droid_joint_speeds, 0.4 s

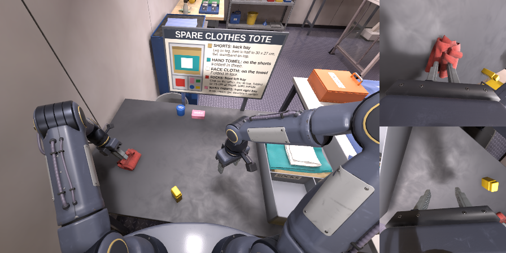R joints -12 23 2 121 -29 45 8, 370 -151 182, 0 0 -100, -48 88 0, 62. L joints 13 57 -29 74 30 65 120, 492 336 46, -11 -46 -88, -21 -86 47, 22. Torso joints 574. Base. Head 0 49. Camera 51 1 785, 66 0 -75, 0 -100 0

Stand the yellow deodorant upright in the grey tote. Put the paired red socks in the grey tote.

[0.00, 0.00, 0.00, 0.00, 0.00, 0.00, 0.00, 0.44, -0.01, 0.00, 0.00, 0.01, 0.00, -0.01, 0.00, 0.80, 0.000, 0.000, 0.000, 0.000, 0.00, 0.00]
